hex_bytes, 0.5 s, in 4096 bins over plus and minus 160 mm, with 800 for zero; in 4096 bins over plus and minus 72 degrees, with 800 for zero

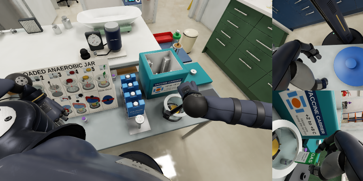R 254 480 298, 57 80 18, -26 -3 96, 16, tips 16 26 124, 15 70 125, 7 45 63, -11 43 56, -22 42 51. L -343 517 177, 0 100 0, -77 0 63, 47, tips 15 -16 124, 24 -78 125, 6 -78 125, -10 -41 66, -22 -39 60. Base. Camera 652, 0 82 57, 100 0 0

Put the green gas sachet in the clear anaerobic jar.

800800800800800800FE2800800800800800800800800800800800800800800800ACB7AEAD67FB7FE9F784A800800800800800800800800800800800800800800800800800800
